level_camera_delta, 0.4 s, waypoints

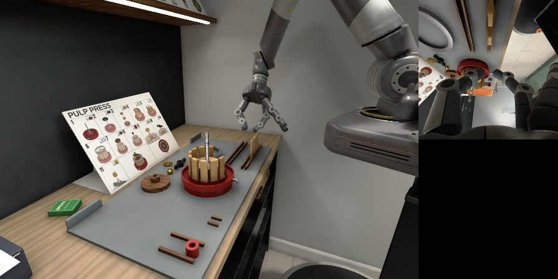R 155 265 850, -23 85 -48, 89 -1 -45, 19, tips 0 -22 176, 30 124 157, 0 21 178, -30 125 157. Base. Camera 429, -1 35 94, 100 2 0

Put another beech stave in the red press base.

R519538532500495500499t500500500i500500500m500499500r500501499 B500500500
